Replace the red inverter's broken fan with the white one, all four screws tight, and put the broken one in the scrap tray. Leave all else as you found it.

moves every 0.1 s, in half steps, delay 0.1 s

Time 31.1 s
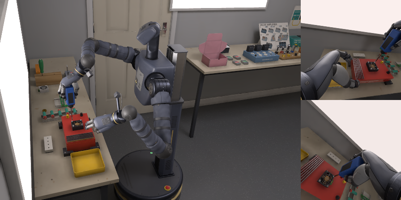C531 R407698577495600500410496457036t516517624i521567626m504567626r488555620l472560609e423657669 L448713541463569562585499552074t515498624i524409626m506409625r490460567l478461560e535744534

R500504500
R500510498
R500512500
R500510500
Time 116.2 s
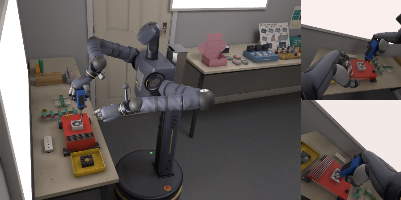C531 R422697571494600499410494457035t517517624i519567626m503567625r488553620l472560609e429652662 L459702550461564566586500552050t515498624i515409625m506457574r490460566l479461560e579660530

L542508487488498492500
L520504491494500496500
R500498500
Rt499541486
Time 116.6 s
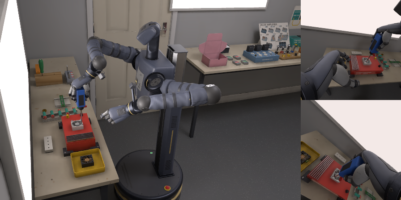C531 R423696571494600499410494457035t517517624i519567626m503567625r488553620l472560609e429652662 L465703547462569561585500553050t515498624i515409625m506457574r490460566l479461560e583658535

L500500502
R500498500498500498500
R500500498
R500502496498502498500
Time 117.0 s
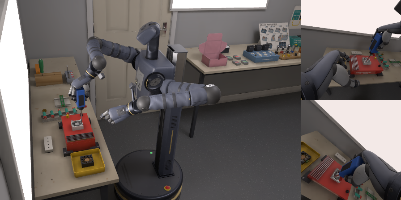C531 R422697571495600498410495457036t516517624i519567626m503567625r488554620l472560609e429653662 L465703547462569561585500552050t515498624i515409625m506457574r490460566l479461560e583659535

hold
hold
hold
hold
R500502500
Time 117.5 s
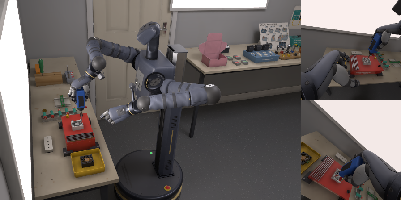C531 R422697570496600498409495458036t516517624i519567626m503567625r488554620l472560609e429653661 L465703547462569561585500552050t515498624i515409625m506457574r490460566l479461560e583659535

R502508498
R502512500
R500512500
R500514502
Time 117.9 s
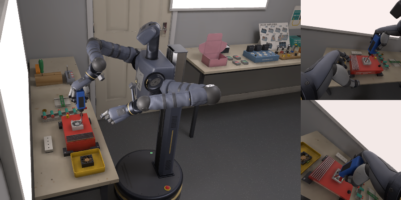C531 R423699570495600497410495458036t516517624i519567626m503567625r488554620l472560609e428654661 L465703547462569561585500552050t515498624i515409625m506457574r490460566l479461560e583659535

R500516500t499541486m502484494r501500500
hold
hold
R500516500m500485494r500498499
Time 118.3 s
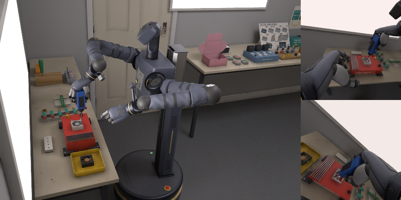C531 R423699570495600497409494458036t515517624i519567626m505567625r488554620l472560609e428654661 L465703548462570561585500552050t515498624i515409625m506457574r490460566l479461560e583658535

hold
hold
hold
hold
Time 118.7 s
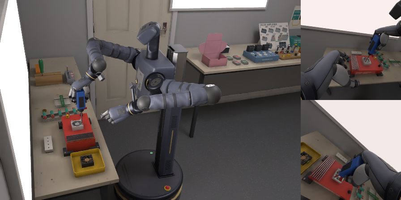C531 R423699570495600497410494458036t515517624i519567626m504567625r488554619l472560609e428654661 L465703548462569561585500552050t515498624i515409625m506457574r490460566l479461560e583659535

hold
hold
hold
hold
